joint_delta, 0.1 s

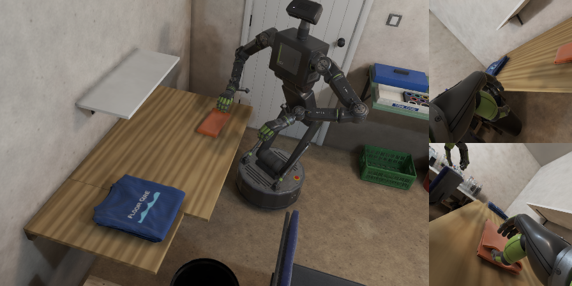R joints -8 49 -33 115 -46 -10 81, 413 -154 47, 55 32 -77, 66 40 64, 42, tips 15 18 124, 21 75 125, 4 75 125, -12 76 121, -27 78 109. L joints 30 70 -56 124 5 -38 69, 478 240 138, 42 -11 -90, -87 23 -44, 36, tips 15 -21 124, 21 -72 125, 4 -72 125, -12 -73 122, -28 -75 109. Torso joints 468. Base. Camera 1653 1171 1327, -51 -57 -65, -78 62 7

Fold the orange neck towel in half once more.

R518498484494508493496499t500500500i500501500m500501500r500500500l500500500 L500500500500500500500499t500500500i500500500m500500500l500500500 B500500500
